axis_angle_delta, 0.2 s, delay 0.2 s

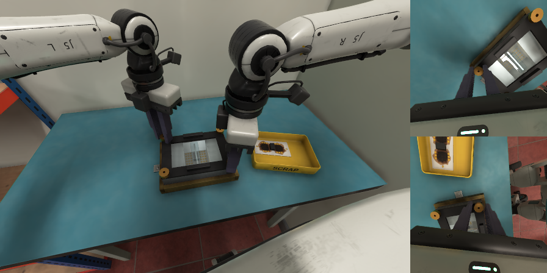R 331 -172 72, 0 0 -100, -86 50 0, 33. L 480 -27 72, 0 0 -100, -75 -67 0, 23. Base. Camera 145 -29 405, 64 -24 -73, -36 -93 0

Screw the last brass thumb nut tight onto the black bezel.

right position: 0.0 0.0 0.0; rotation: 0.00 0.00 1.00 50.6
left position: -0.1 -0.1 -0.1; rotation: 0.00 0.01 -1.00 51.4; gripper: 1.3
